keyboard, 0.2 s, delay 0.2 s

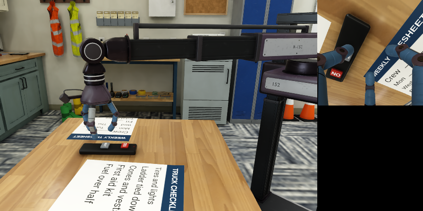R -190 305 684, 0 100 0, 5 0 100, 60, tips 0 -39 147, 33 19 147, -32 19 147. Camera 1260, 0 31 95, 100 -1 0

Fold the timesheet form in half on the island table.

> d9 s8 z37 thumb 0 -1 0 index 1 0 0 middle -1 1 0
